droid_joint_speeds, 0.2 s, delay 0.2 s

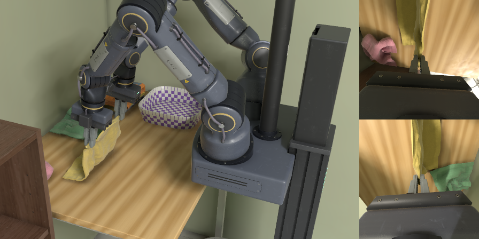R joints -21 54 18 94 -50 50 -22, 458 51 154, 14 1 -99, 99 3 14, 7. L joints 13 30 11 112 -44 37 -58, 453 244 157, 14 0 -99, -99 -2 -14, 6. Torso joints 552. Base. Camera -210 1222 866, 32 -82 -48, -93 -38 3

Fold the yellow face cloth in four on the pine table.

[-0.13, 0.15, -0.18, 0.25, -0.19, -0.33, 0.37, 0.93, -0.13, 0.18, -0.33, 0.28, -0.40, -0.44, 0.41, 0.94, 0.000, 0.000, 0.000, 0.00]
